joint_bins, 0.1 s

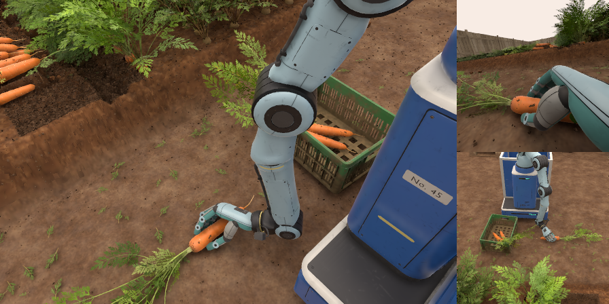R joints -39 104 45 43 1 -86 47, 630 352 30, 25 74 -62, 94 -2 35, 35, tips 18 20 148, 25 74 149, 5 73 150, -15 69 145, -32 74 131. Camera 220 560 915, 52 -41 -75, -65 -76 -4

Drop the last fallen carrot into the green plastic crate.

129 118 134 136 127 125 128 46 128 129 128 128 128 128 128 128 128 128 129 129 128 128 128
